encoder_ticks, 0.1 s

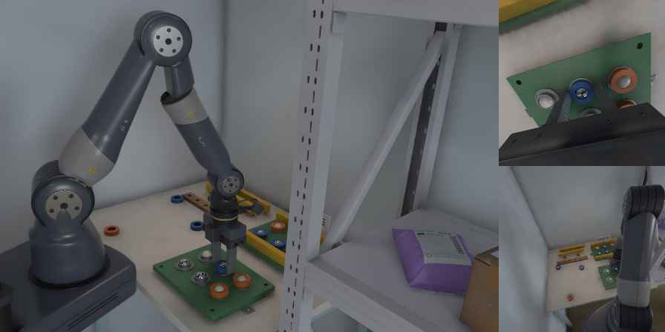R joints 37 39 112 0 29 -18, 337 -206 840, 0 -1 -100, -31 -95 1, 45. Torso joints 515. Base. Camera -501 -753 1481, 81 47 -36, 52 -85 5
2464,2491,3321,2044,2375,1841,45,515,0,0,2048

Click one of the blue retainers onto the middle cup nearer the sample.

2464,2473,3320,2044,2393,1841,45,515,0,0,2048
